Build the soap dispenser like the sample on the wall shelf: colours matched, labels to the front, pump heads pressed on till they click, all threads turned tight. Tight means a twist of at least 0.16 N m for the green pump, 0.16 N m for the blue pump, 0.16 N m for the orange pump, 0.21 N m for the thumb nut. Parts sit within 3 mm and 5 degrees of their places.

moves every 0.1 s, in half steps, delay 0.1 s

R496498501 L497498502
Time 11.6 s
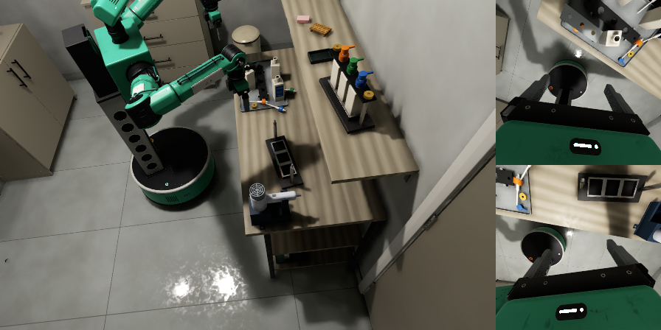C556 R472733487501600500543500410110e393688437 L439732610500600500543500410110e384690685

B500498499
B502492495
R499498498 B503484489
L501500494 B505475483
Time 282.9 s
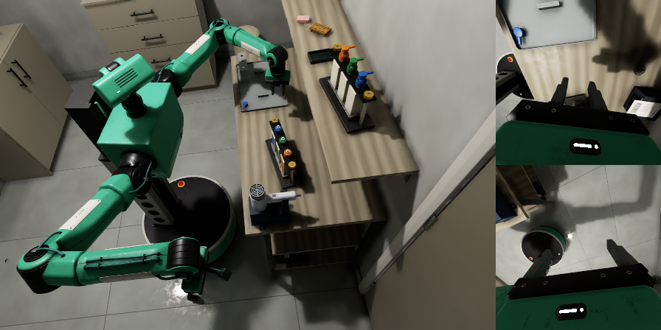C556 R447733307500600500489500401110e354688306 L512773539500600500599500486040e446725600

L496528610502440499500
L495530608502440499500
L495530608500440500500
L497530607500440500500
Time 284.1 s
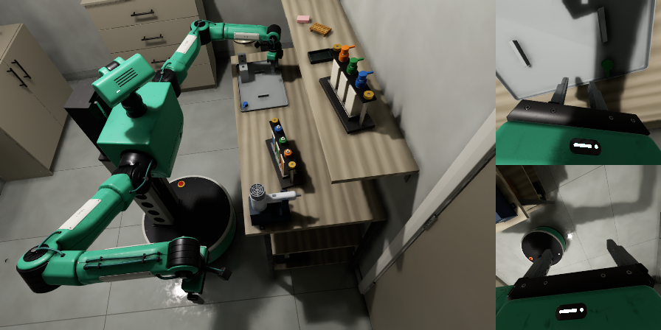C556 R447733307500600499489499401110e355688306 L510794611499600500531500595040e418732614

L496522578502456499500e507504500
L499514554502470499500e508502497
L498508533500482500500
L498502514500492500500
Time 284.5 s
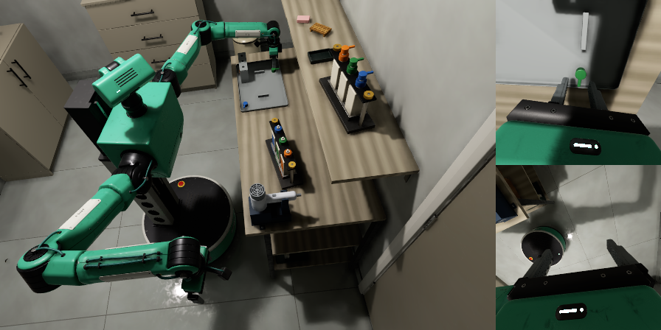C556 R447733307500600499489499401110e355688306 L510799627499600500502500600040e418732614

hold
L499496498502500499500
hold
hold
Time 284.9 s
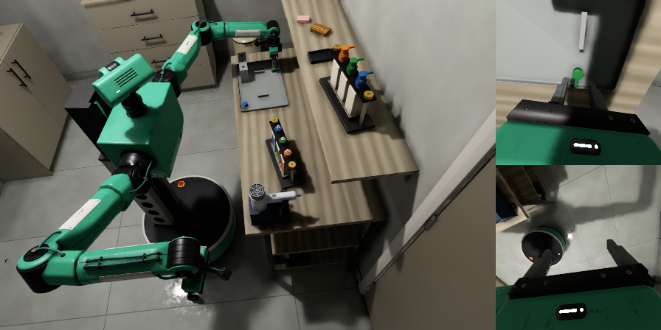C556 R447733307500600499489499401110e355688306 L510800627500600500499500600040e419732614

hold
hold
L499498498
hold
L498498497
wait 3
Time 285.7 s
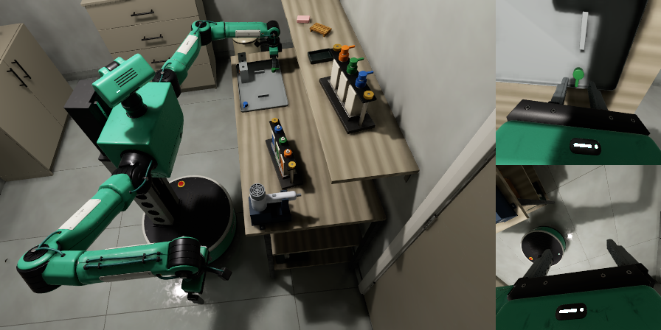C556 R447733307500600499489499401110e355688306 L510799627500600500500500600040e419732614

L500498500
hold
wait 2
L492514499
L487530499500498500500
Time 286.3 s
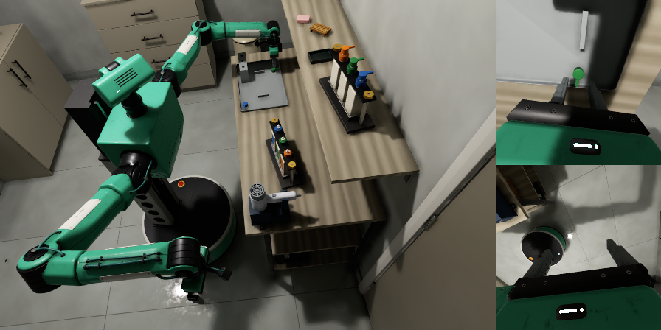C556 R447733307500600499489499401110e355688306 L510800627500600500500500600040e419732614

L490536500
L497536500
L499530498
L497524500
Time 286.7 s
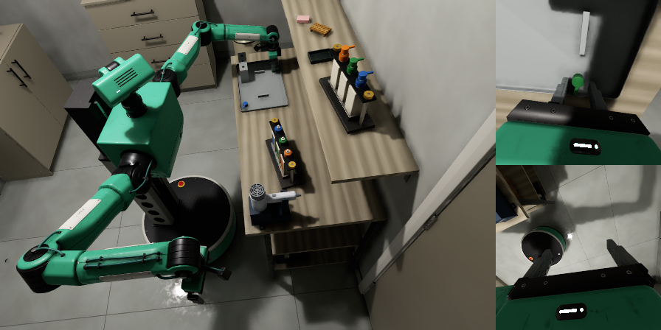C556 R447733307500600499489499401110e355688306 L508806627500600500499500600040e419734614

L497516500
L497508500
hold
hold
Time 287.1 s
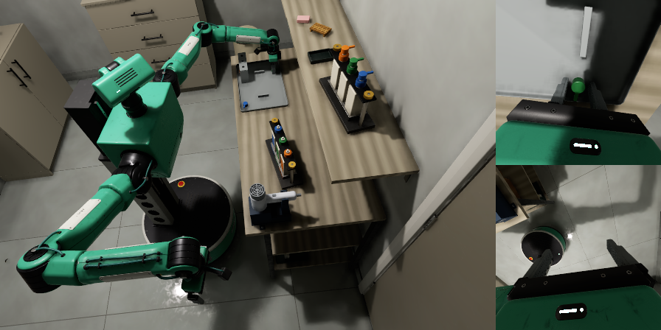C556 R447733307500600499489499401110e355688306 L508811627500600500499500600040e419734614

L500498500499500498491
hold
hold
L497498500500500500491
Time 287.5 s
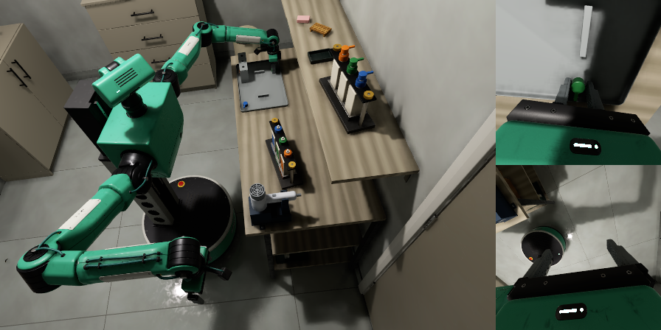C556 R447733307500600499489499401110e355688306 L508811627500600500499500600031e419734614

hold
L497498500500500500491
hold
hold
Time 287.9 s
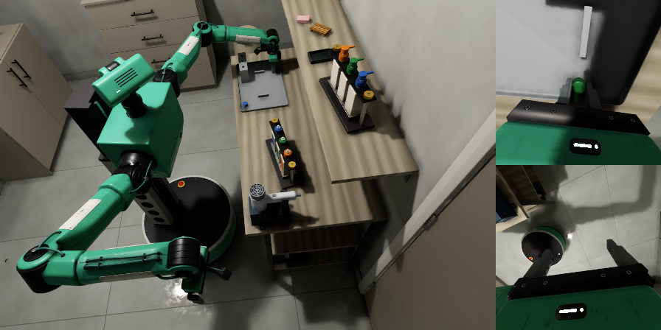C556 R447733307500600499489499401110e355688306 L508811627500600500499500600024e419734614

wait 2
L499482498
L499466496500502500500
L499452481500510500500
L500446458500520500500
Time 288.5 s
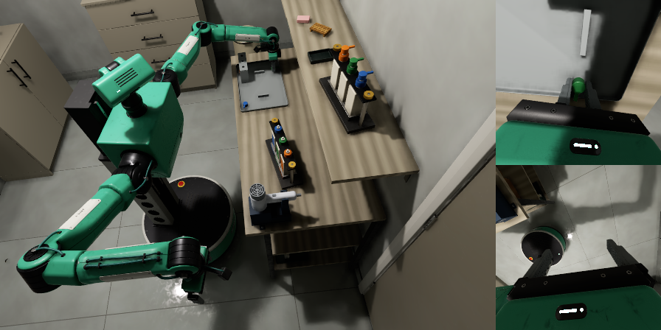C556 R447733307500600499489499401110e355688306 L508807626500600500500500600024e418734614

L500452427500536500500
L502460401500550500500
L503462388500556500500
L502464387500558500500
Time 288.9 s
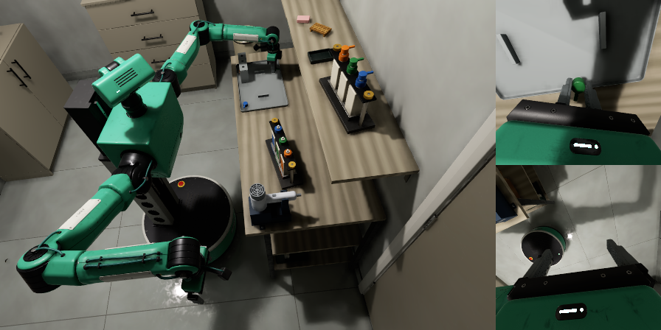C556 R447733307500600499489499401110e355688306 L509797609500600500531500595024e417733615

Re503500500 L503466388498556501500e524490493
L502466387498556501500e532488490
L502464387498556501500e537490486
L499466391498556501500
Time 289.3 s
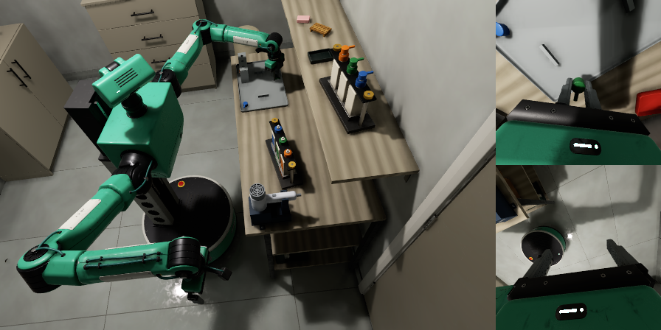C556 R447733307500600499489499401110e355688306 L510790584500600501568500574024e421731613

L503464388500556500500
L504464390500556500500
L503464388498556501500
L501466390498556501500e559486469
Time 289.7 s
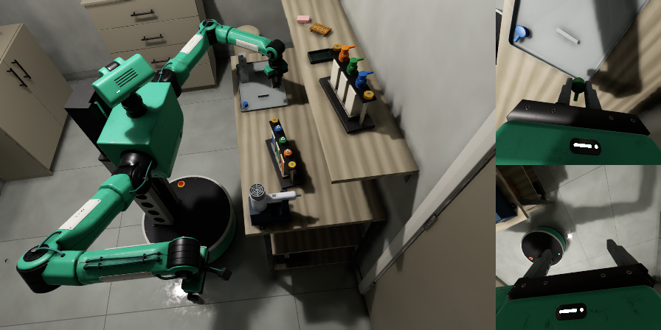C556 R447733307500600499489499401110e355688306 L511782559500600501593500538024e431729609

L501466390498556501500e562482464
L501464390500556500500e567480456
L503464388500556500500
L503464388498556501500
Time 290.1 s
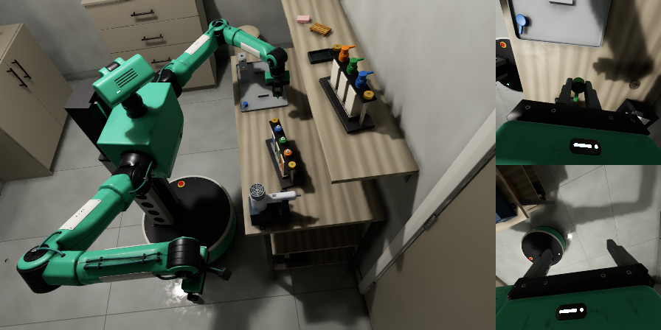C556 R447733307500600499489499401110e354688306 L511776538499600501600501501024e444726601

L502464391497556500500
L502466391497556500500
L501464390500556500500
L502466391500556500500e562476425
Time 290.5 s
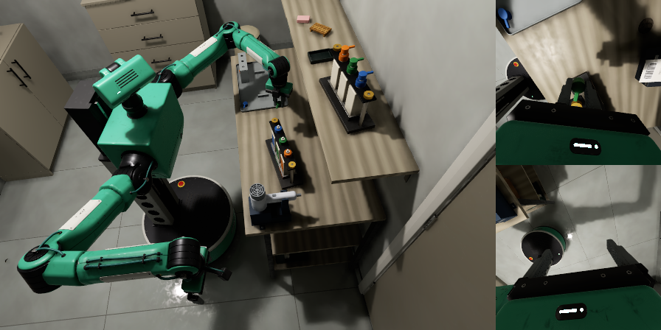C556 R447733307500600499489499401110e354689307 L512767510499600500589501454024e459722588

L503466388497556500500e561476416
L502466391498554501500e555480415
L502464391500556500500e552480407
L503466396499554498500e543482411
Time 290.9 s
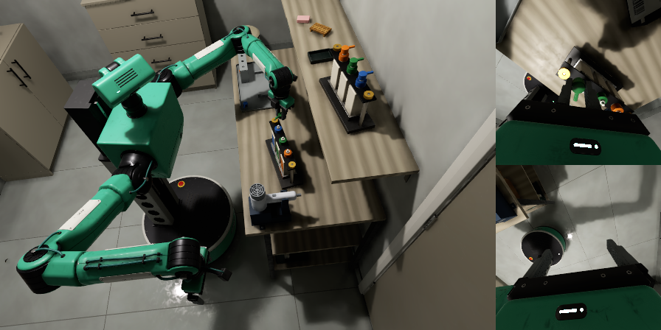C556 R447733307500600499489500401110e354688306 L513760485499600501561502421024e472717570

L501470404497550500500e537488413
L500472417497544500500e530490421
L500480444500530500500e519490443
L500488468500518500500e510496466
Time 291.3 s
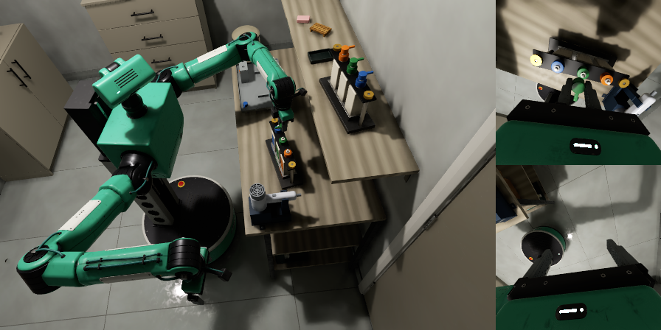C556 R447733307500600500489500401110e354688307 L514754464499600501529501404024e481714551

L499494488e504498485
hold
hold
hold
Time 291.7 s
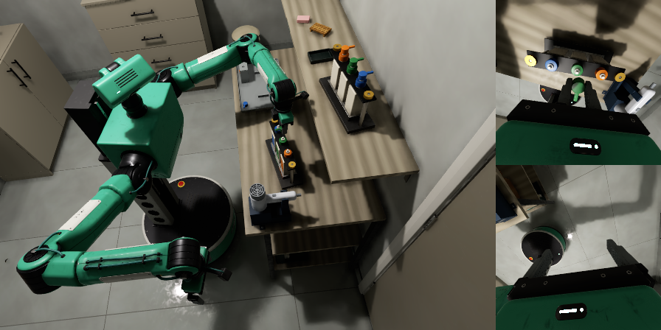C556 R447733307500600500489500401110e354688307 L514753462499600501524501403024e482712547

hold
hold
L498500504
L496500505
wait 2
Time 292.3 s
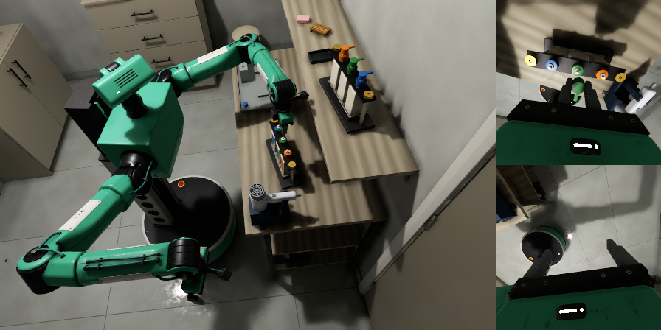C556 R447733307500600500489500401110e354688306 L514753462499600501524501403024e482713547

hold
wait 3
L498518504499500498500
L496538505
L497546507497498500500
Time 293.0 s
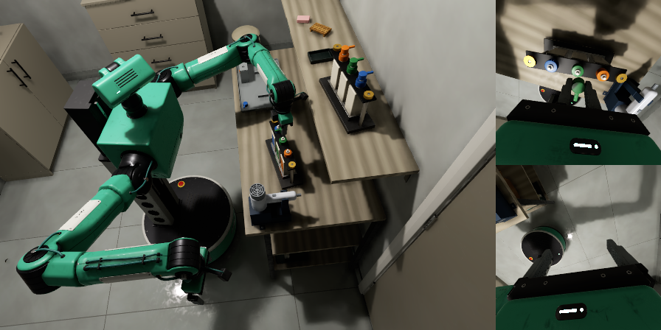C556 R447733307500600500489500401110e354688306 L513756462499600501524501403024e482713548

L499542506
L498534504
L497526502
L497522502
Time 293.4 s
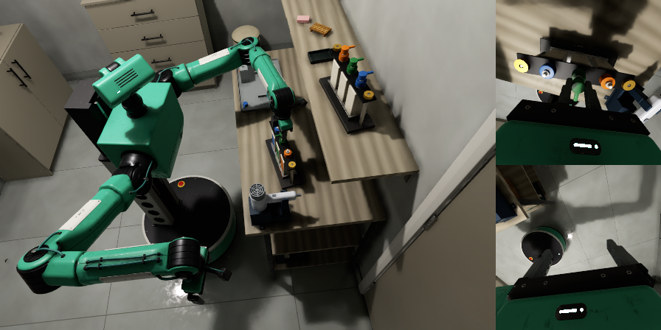C556 R447733307500600500489500401110e354688306 L513765463499600500525500403024e482719550

L497522502
L497528502
L497534502
L497532502
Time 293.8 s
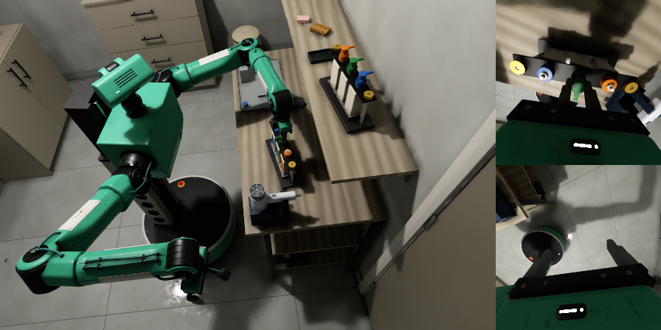C556 R447733307501600500489500401110e354688306 L513768463500600499525499403025e482720550

hold
hold
L497522502
L497510502
L497498502
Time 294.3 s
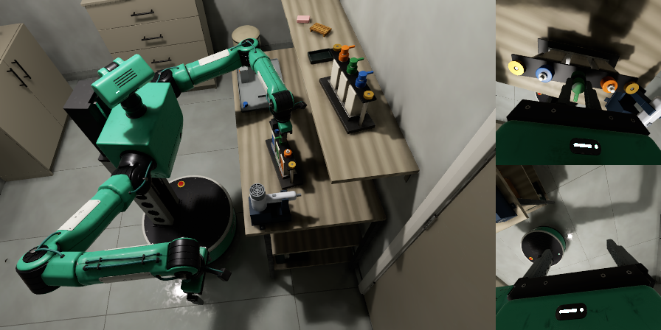C556 R447733307500600500489500401110e355688306 L513768463500600499525499403024e482721550

L497496502
hold
hold
hold
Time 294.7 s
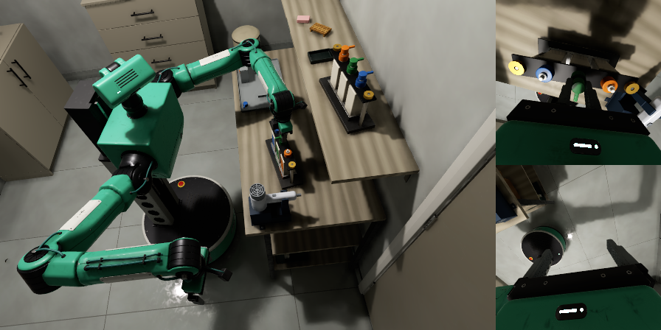C556 R448733307500600500489500401110e354688307 L513768463500600499525499403024e482721550

L500496503500500500509
hold
hold
L497494502500500500509
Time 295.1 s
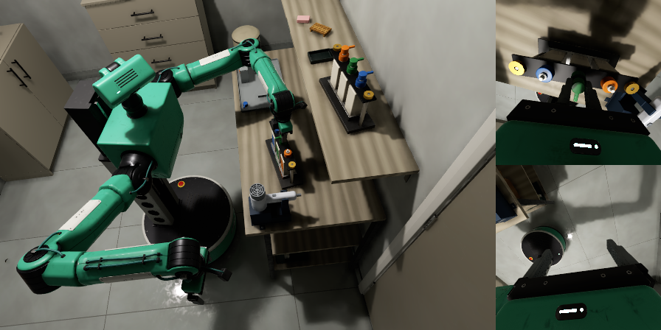C556 R447733307500600500489500401110e354688307 L514768463500600499525500403025e482721550

L497492502
hold
L498494501
hold
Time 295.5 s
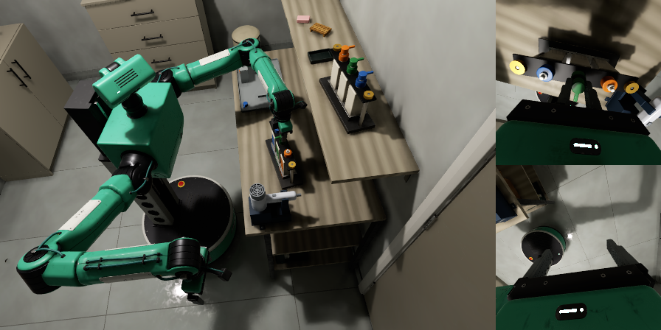C556 R447733307500600500489500401110e354688307 L513767463500600499525500403025e482720550

hold
hold
L497498502
L497500502500500500515
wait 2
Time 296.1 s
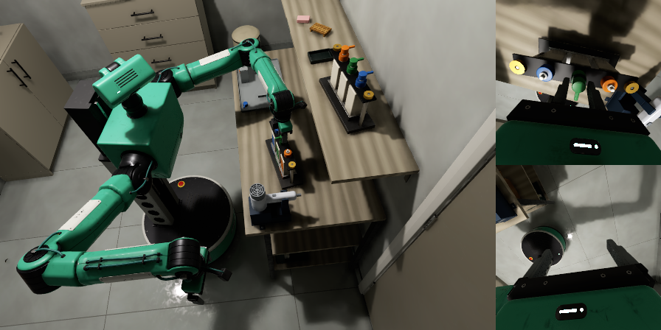C556 R447733307500600500489500401110e354688307 L513767463499600500525500403040e482720550

hold
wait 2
L498482501
L497462507
L485444527500498500500
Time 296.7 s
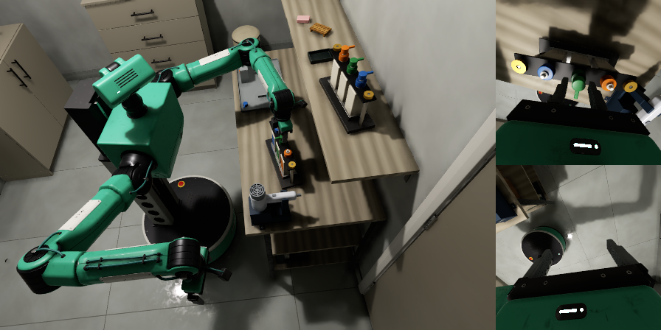C556 R447733307500600500489500401110e354688306 L513765463499600500525500403040e482720550

L473442553500494500500
L464462578500492500500e469482568
L458492593500492500500e459496587
L452514599500492500500
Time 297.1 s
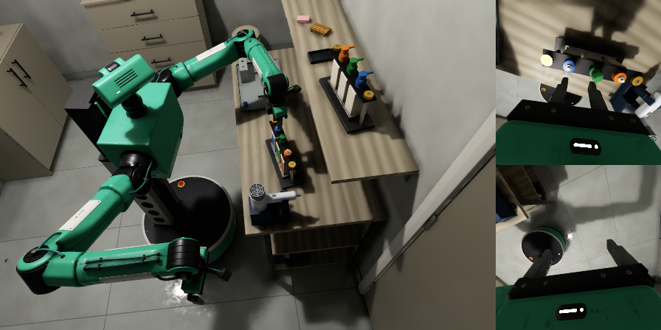C556 R447733307500600500489500401110e354688306 L508756475500600500529500404040e478715559

L451530600500492500500
L454536598498492501500
L452536599500490503500
L454538598501490502500
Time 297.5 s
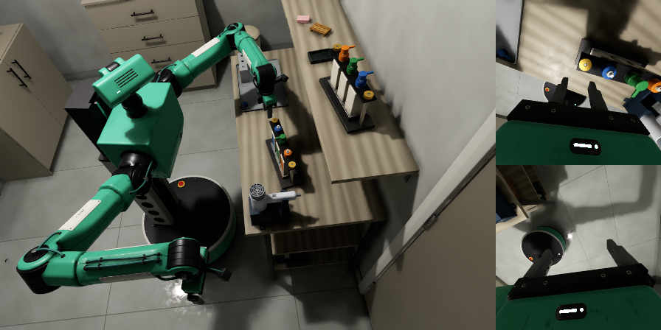C556 R447733307500600500489500401110e354688306 L497762497500600499536499407040e465719581

L455540597500492500500
L454542595500492500500
L453546594501492502500e412522566
L456550591501492502500e409516558
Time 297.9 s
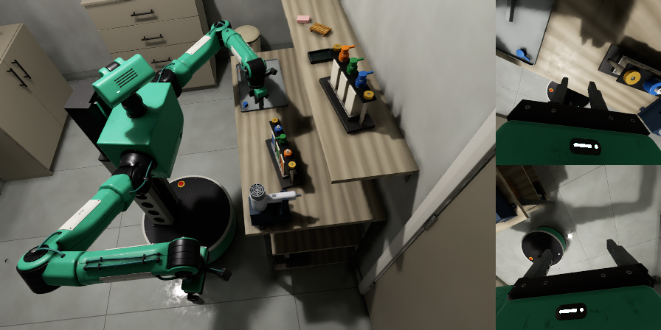C556 R447733307500600500489500401110e354688306 L488771518500600499542499409040e448726599

L458554590500492500500
L457554589500492500500
L457558589500492500500
L459558587500492500500
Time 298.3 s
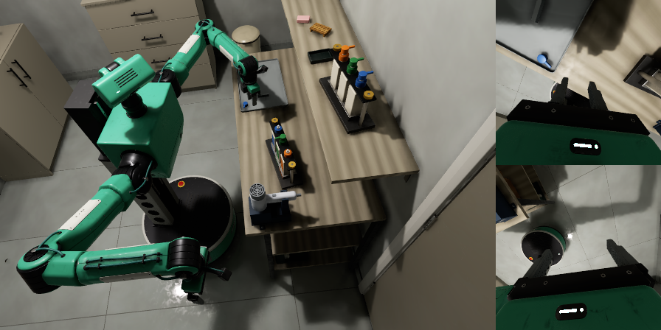C556 R447733307500600500489500401110e355688306 L478784538500600499547499412040e425730612

L457558586502490499500
L462552578502492499500
L468542566500494500500
L479530546500496500500
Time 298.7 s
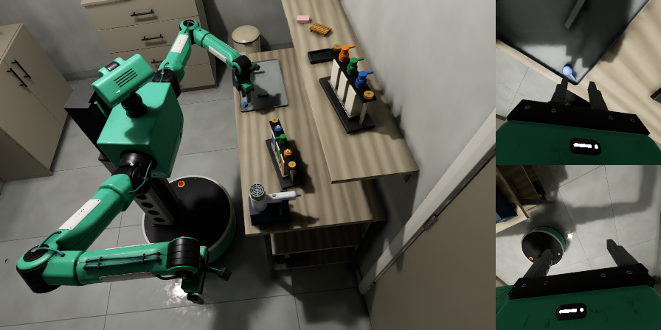C556 R447733307500600500489500401110e355688306 L470796556500600500552500415040e403732618

L487518526
L492508513500498500500
hold
hold
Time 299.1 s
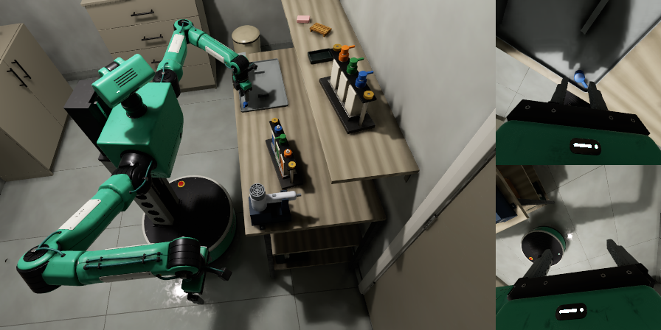C556 R447733307500600499489500401110e355688306 L468800562500600499554499416040e396731619

hold
hold
hold
L500498497
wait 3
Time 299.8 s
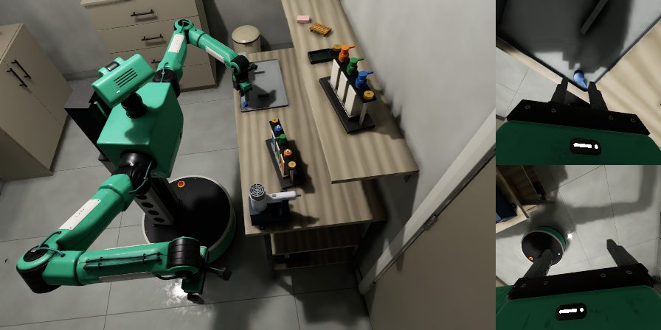C556 R447733307500600499489500401110e355688306 L468800561500600500554500416040e396731619

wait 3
L500514500
L503530500501498502500
L503536500
L500534500
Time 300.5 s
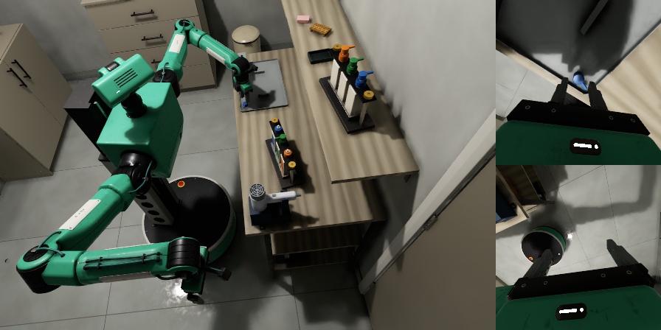C556 R447733307500600499489500401110e355688306 L468803561500600500555500416040e397732619

L496528501
L497522500
L498514501
L498508501
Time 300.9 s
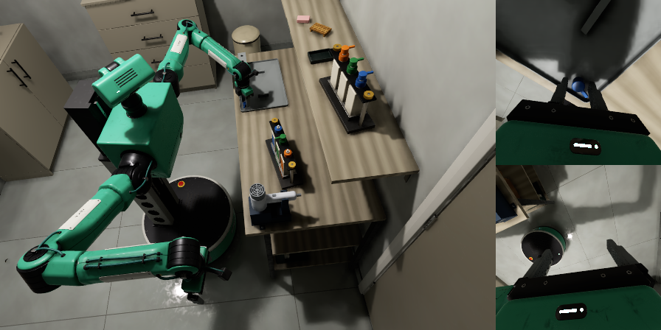C556 R447733307500600499489500401110e355688306 L468810561499600500555500416040e399732618

L498504501
hold
hold
L500498500502500499491
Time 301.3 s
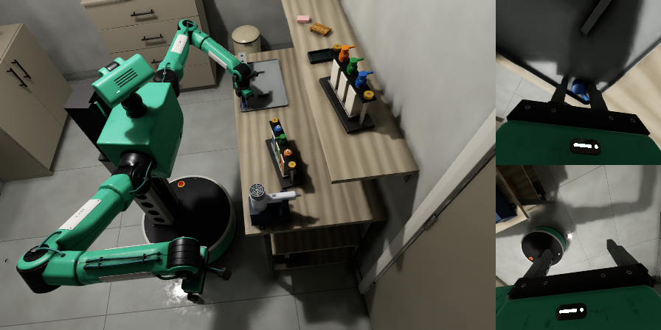C556 R447733307500600499489500401110e355688306 L468811561499600500555500416040e400732618

hold
hold
L497498500500500500491
hold
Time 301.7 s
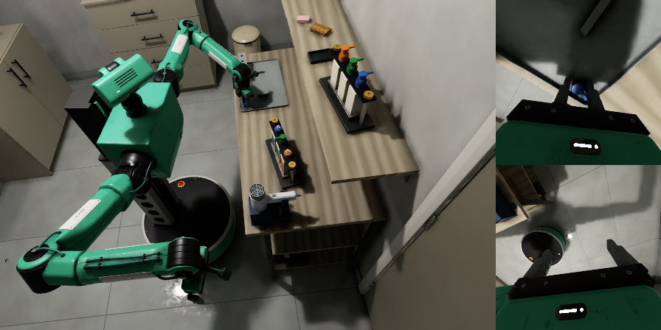C556 R447733307500600499489500401110e355688306 L469811561500600501555501416031e400732618

L498498501499500498491
hold
hold
hold
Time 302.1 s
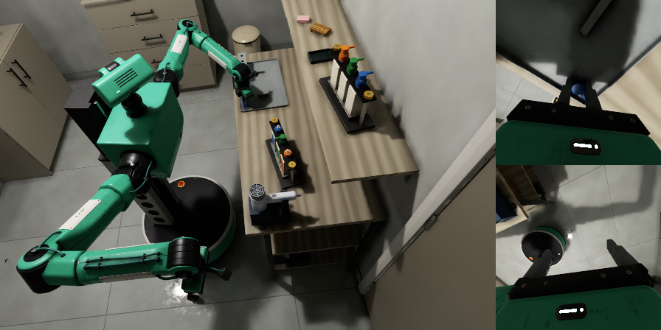C556 R447733307500600499489500401110e355688306 L469811561501600500555500416025e399732618

hold
L497486500
L499468498
L505450487500506500500
L515440470500512500500
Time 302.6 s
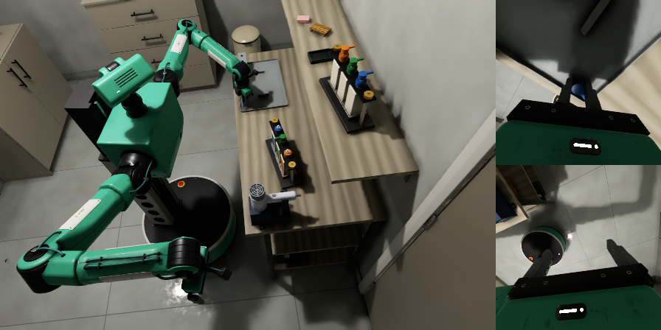C556 R447733307500600499489500401110e355688306 L468808561501600500555500416025e399732618

L529440443500522500500
L538446422500530500500
Re502502499 L544446413500534500500e607496474
L544446413500536500500
